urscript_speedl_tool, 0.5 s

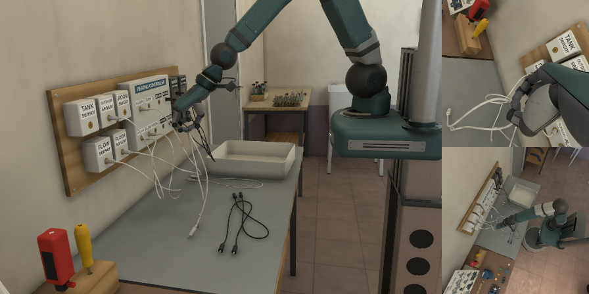R -107 243 988, -5 99 15, -95 0 -32, 0, tips 18 45 105, 19 56 108, 7 45 63. Base. Camera 566, -2 28 96, 100 5 0

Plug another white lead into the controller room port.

speedl(in_tool([-0.111, -0.089, 0.177, 0.05, 0.00, 0.30]), a=5)
rq_move(255)
set_thumb([0.000, -0.002, 0.001])
set_index([0.000, 0.000, 0.002])
set_middle([0.000, 0.000, 0.003])
set_base([0.000, 0.000, 0.000])
